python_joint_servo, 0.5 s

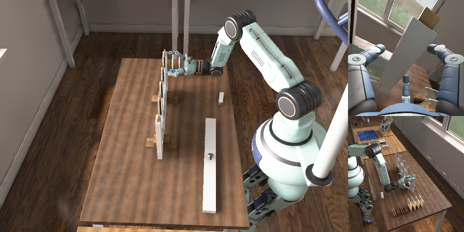R joints 57 60 98 -57 -84 108, 491 -430 172, 100 -1 0, -1 -100 0, 100, tips 0 -58 147, 50 29 146, -50 29 147. Torso joints 303. Base. Camera 414 805 1097, 2 -69 -72, -100 -3 0
arm.servo_j([1.002, 1.044, 1.718, -0.990, -1.463, 1.886])
arm.gripper.move(0.100)
arm.move_thumb(0.000, -0.058, 0.147)
arm.move_index(0.050, 0.029, 0.146)
arm.move_middle(-0.050, 0.029, 0.147)
torso.move(0.303)
base.move(0.000, 0.000, 0.000)

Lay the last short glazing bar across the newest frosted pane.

arm.servo_j([1.069, 0.964, 1.884, -0.967, -1.429, 1.856])
arm.gripper.move(0.068)
arm.move_thumb(0.000, -0.045, 0.147)
arm.move_index(0.036, 0.020, 0.146)
arm.move_middle(-0.037, 0.021, 0.147)
